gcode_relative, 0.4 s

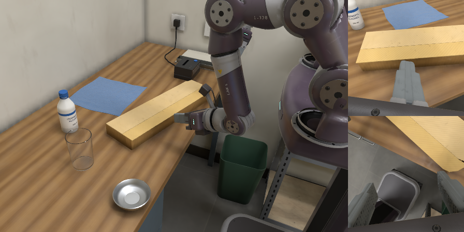R 365 -182 219, 22 37 -90, 59 -79 -18, 94. L 431 90 112, 85 -30 -43, -41 -89 -21, 0. Camera 189 767 615, 29 -77 -57, -92 -39 6

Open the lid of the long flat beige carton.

T1 G91 G1 X0.3 Y-0.7 Z0.0
T2 G91 G1 X6.3 Y-85.7 Z-8.0 A1.3 B7.0 C2.2 S0.2
